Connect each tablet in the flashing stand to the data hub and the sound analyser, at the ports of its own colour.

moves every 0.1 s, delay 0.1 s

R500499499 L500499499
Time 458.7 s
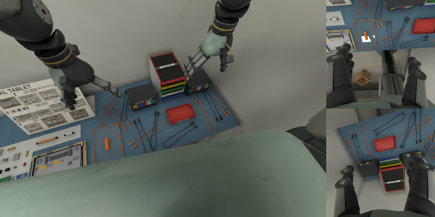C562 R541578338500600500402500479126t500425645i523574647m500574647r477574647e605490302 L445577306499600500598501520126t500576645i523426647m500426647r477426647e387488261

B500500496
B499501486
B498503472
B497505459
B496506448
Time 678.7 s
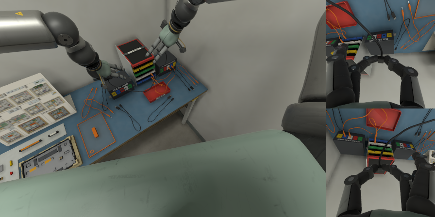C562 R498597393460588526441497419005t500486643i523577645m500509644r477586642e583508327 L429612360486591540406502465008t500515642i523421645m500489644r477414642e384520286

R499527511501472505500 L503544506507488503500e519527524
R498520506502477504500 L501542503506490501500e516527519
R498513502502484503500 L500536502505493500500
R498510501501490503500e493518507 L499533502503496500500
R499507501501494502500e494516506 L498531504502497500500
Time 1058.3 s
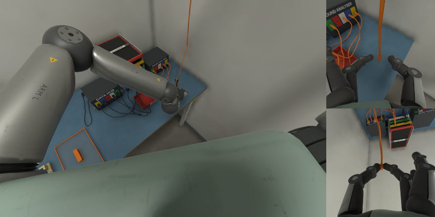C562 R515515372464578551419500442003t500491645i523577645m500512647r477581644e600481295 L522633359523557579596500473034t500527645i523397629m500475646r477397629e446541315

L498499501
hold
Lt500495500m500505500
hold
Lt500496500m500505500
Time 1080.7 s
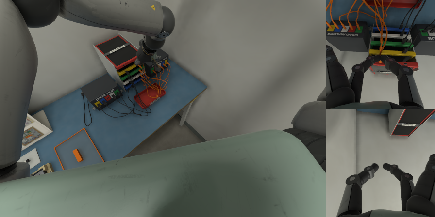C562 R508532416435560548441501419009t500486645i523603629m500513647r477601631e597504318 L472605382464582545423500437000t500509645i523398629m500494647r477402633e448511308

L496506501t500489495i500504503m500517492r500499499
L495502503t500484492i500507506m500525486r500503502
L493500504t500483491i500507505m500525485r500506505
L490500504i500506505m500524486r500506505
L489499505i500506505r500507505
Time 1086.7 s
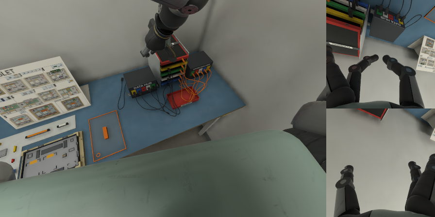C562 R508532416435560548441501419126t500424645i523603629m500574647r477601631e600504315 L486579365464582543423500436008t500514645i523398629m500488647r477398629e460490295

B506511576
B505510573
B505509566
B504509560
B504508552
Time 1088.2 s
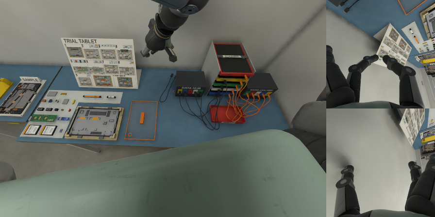C562 R508532416435560548441501419126t500425645i523603629m500574647r477601631e597504318 L486578365464582543423500436008t500514645i523398629m500488647r477398629e457490294

R497513491494503500500t500506500m500494500 L486500493500503500500t500507500m500494500
R496521487491505499500t500509500m500491500 L478500490500505499500t500510500m500490500
R496528483488508499500t500510499m500490499 L471499487500506499500t500511500m500489500
R494536478485510499500t500509499m500490499 L464499484500507500500m500492500
R494542476483512499500t500508499m500490499 L459500482500508500500e454490488
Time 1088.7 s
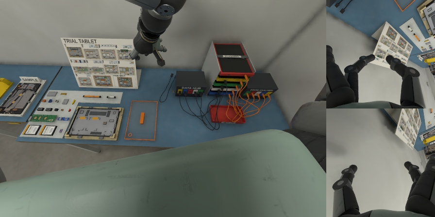C562 R507543410441568544433489427110t500435645i523603629m500562647r477600631e597505319 L476579361468583546418500442028t500523645i523398629m500478647r477398629e445487293

R494545475482514498500t500507500m500490500e493506507 L457500481500509500500e450491484
R494546475483515498500t500506500m500489500e491505508 L456500481500510500500e447494482
R494546475483515497500t500507500m500488500 L456500481500510500500e447498481
R494547474483515497500t500508500m500488495 L456500481500509500500e446501477
R493547474484516496500t500508499m500488490 L456501481500509500500e446505473
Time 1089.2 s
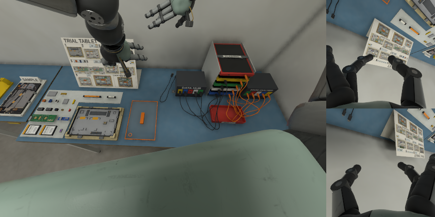C562 R505569396455583533415472455085t500444645i523603629m500546646r477600631e595509322 L453579351477583551409500458034t500527645i523398629m500475647r477398629e418483283

R494546475485517496500t500508500m500489487 L456501481501509500500e446509470
R495545475486517495500t500509498m500490489 L456500481501509500500e442519469
R495547474486517495500t500509495m500490493 L455500480501509500500e438530466
R494547475486518494500t500510491m500490496 L455501481501509501500e438540462
R494546476487518494500t500509489m500491499 L456500482501509501500e445545458
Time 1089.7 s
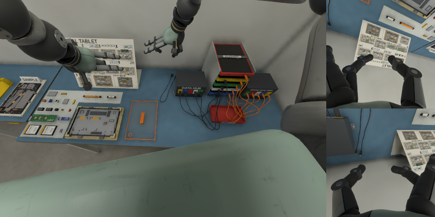C562 R503596383471594520404472492055t500456643i523603629m500529632r477600631e587515329 L430580341487582556403501475034t500527645i523398629m500475647r477398629e386491265

R494548475488519493500t500509488m500491500 L456500481501509501500
R495547476490518493500t500510491m500490500 L458500481502508501500
R496547478491516493500t500509495m500495500 L463500483502508501500e470549455
R497546482493514494500t500507499m500495500 L469500486501507501500e479546464
R497544487495511496500t500506500m500497500 L476500489501505501500e488534472
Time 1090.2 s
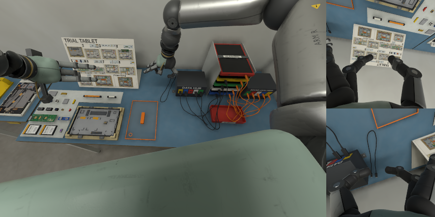C562 R501622371489599507405488529028t500471628i523603629m500517631r477600631e574526336 L409581331496580560400501492034t500527645i523398629m500475647r477398629e363517238

R498539491496507497500t500507501 L484500492501503501500
R499538494497505498500t500509500 L490499495500502501500
R499537496499504499500t500505500 L494499496500501500500
R499534498t500505500e488518502 L497499497500501500500
R499531499t500504500
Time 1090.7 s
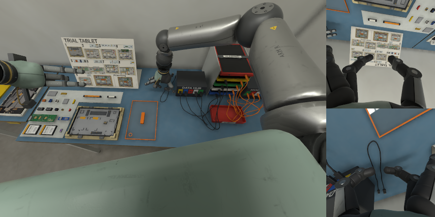C562 R499644367495600502409495541017t500479629i523603629m500514631r477600631e565539338 L401581328498580560400500497034t500527645i523398629m500475647r477398629e359529227

R499523500500500500500t500500499m500499499
R500516499t500502498i500498502m500495497r500501499 L501499499
R501506500t500501500i500500499m500501500r500503498
R501501499t500502499i500499500m500499499
R501499499t500502500i500500499m500503501
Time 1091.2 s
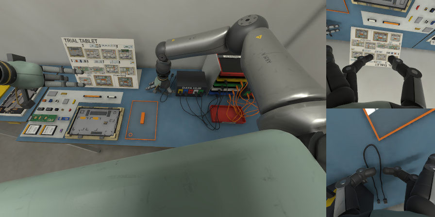C562 R499654367496600502409495541013t500482629i523601630m500512629r477600631e562546339 L400581328499580560400500497034t500527645i523398629m500475647r477398629e359530226

Rt500502500i500504497
Ri500504496
hold
R502499499 L502499499
R503499500 L504499499
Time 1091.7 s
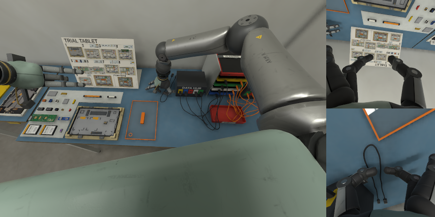C562 R499654367495600502409495541013t500484629i523602629m500514630r477602629e562546339 L400581328499580560400500497034t500527645i523398629m500475647r477398629e359530226

hold
hold
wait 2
R500501498
R500503498
R500504499
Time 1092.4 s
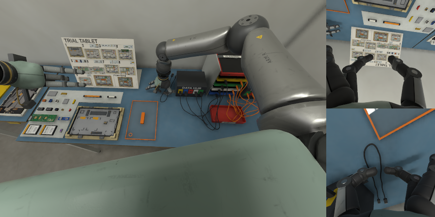C562 R499654367495600502409495541013t500484629i523603629m500514630r477603629e562546339 L401581328499580560400500497034t500527645i523398629m500475647r477398629e359530227

R500504499
R500503499500501500500
R500503499
R500503498
R500504498
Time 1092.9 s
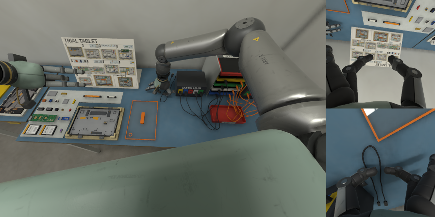C562 R498656367496600502409495542013t500484629i523603629m500514630r477603629e561547339 L401581328499580560400500497034t500527645i523398629m500475647r477398629e359530227

R500504499
R501504499
R501504499
R501504499
R501503499
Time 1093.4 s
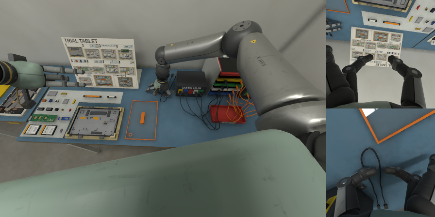C562 R498659366496600502409495542013t500484629i523603629m500514630r477603629e560549339 L401581328499580560400500497034t500527645i523398629m500475647r477398629e359530227

R501503499
R501504499
R501504499
R501504499
R501504500
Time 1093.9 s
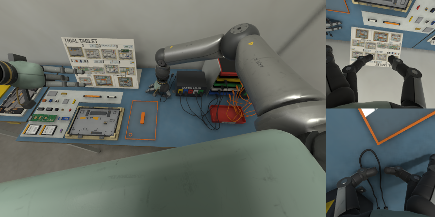C562 R498661366496600502409495542013t500484629i523603629m500514630r477603629e559551339 L401581328499580560400500497034t500527645i523398629m500475647r477398629e359530227

R501499499
hold
hold
hold
hold
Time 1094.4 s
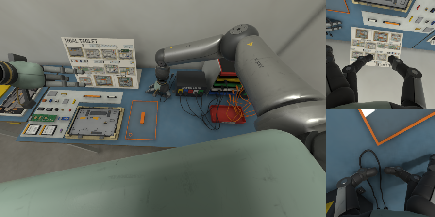C562 R498662366496600502409495542013t500484628i523603629m500514630r477603629e559551339 L401581328499580560400500497034t500527645i523398629m500475647r477398629e359530227

Rt500500501
Rm500500501
Rt500504501m500496501
Rt500505500
Rm500495500
R501500500t500504500m500494500
Rt500503500m500495500
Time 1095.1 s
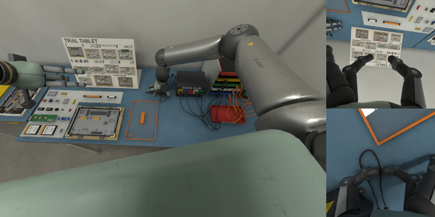C562 R498662366496600502409495542004t500488629i523603629m500510631r477603629e559551339 L401581328499580560400500497034t500527645i523398629m500475647r477398629e359530227

Rt500503500m500495499
Rt500504500
R501500499t500504500m500497500
Rt500504500m500495500
Rt500499500
Rt500501499i500500501m500497498
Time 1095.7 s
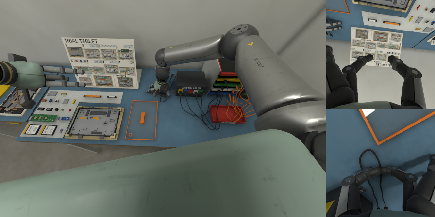C562 R498661367496600502409495542000t500492630i523603629m500506632r477603629e559551339 L401581328499580560400500497034t500527645i523398629m500475647r477398629e359530227

Rt500504497i500498502m500494496r500497502
Rt500507496i500495504m500492494r500494505
R501497499i500494505m500491494r500494505
R501492499i500494505r500494505
R501489499i500494505r500494505
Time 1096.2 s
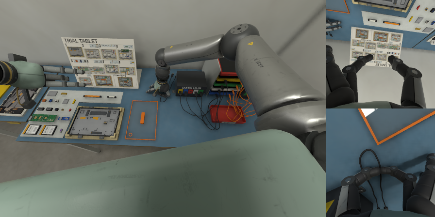C562 R498661366496600502409495542000t500491629i523598633m500506631r477597633e559551339 L401581328499580560400500497034t500527645i523398629m500475647r477398629e359530227

R501487499i500494505m500490494r500493505
R501483499i500493505r500493504
R501477499i500493504r500493504
R502470499i500493504r500493504
R502464499i500493504r500493504
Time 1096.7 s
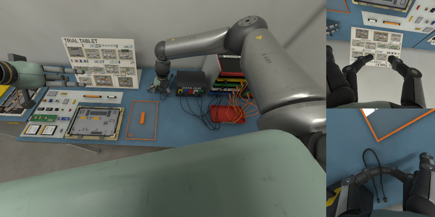C562 R498651366496600502409495542000t500491630i523588640m500506632r477587640e562546339 L401581328499580560400500497034t500527645i523398629m500475647r477398629e359530227

R500461498501498501500i500493504r500493504e507477499
R500460497503496501500i500494503r500493503e506475498
R499457496505493501500e509471496
R499456494506490501500i500497501
R498452493508488501500i500497501
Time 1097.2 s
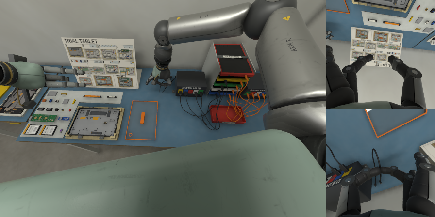C562 R497629365493599508406491534000t500491630i523580644m500506632r477578645e567533338 L401581328499580560400500497034t500527645i523398629m500475647r477398629e359530226

R497452492509487501500
R497454493509486501500
R497454493509486500500e510471490
R498453493510487500500e507469488
R497453493510487500500e505464484
